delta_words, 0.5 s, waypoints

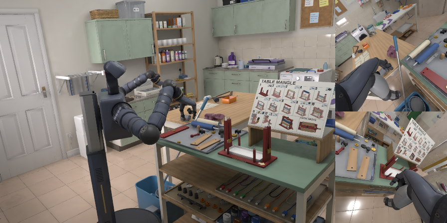R 83 437 1453, 0 100 0, 95 0 30, 25, tips 15 19 124, 15 74 126, 6 44 74, -10 40 66, -21 39 60. L -41 451 2149, 10 98 -17, -88 1 -47, 67, tips 15 -5 124, 24 -86 125, 6 -89 125, -10 -40 66, -21 -39 60. Base. Camera 701, -2 26 97, 100 8 0

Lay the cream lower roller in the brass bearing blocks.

R right 0 close 1t500500500i500499500m500500499r500500499l500500500 L right 187 down 28 away 73 tipnear 21 ccw 24 tipright 12 close 5t500497500i500501500m500503500r500500499l500500501
